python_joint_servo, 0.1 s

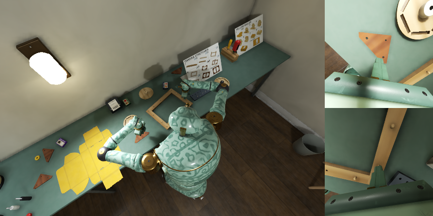R joints 91 61 -84 105 -130 104 -31, 504 -318 832, 0 0 -100, 68 -73 0, 0. L joints 98 50 -91 128 -130 107 86, 415 189 855, 0 1 -100, 68 -74 -1, 0. Torso joints 221. Base. Camera -107 198 1999, 47 -21 -86, -53 -84 -9
right.servo_j([1.584, 1.058, -1.471, 1.838, -2.274, 1.821, -0.547])
right.gripper.move(0.000)
left.servo_j([1.708, 0.876, -1.584, 2.226, -2.270, 1.874, 1.496])
left.gripper.move(0.000)
torso.move(0.221)
base.move(0.000, 0.000, 0.000)

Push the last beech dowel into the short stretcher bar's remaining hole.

right.servo_j([1.580, 1.058, -1.472, 1.837, -2.275, 1.816, -0.546])
right.gripper.move(0.001)
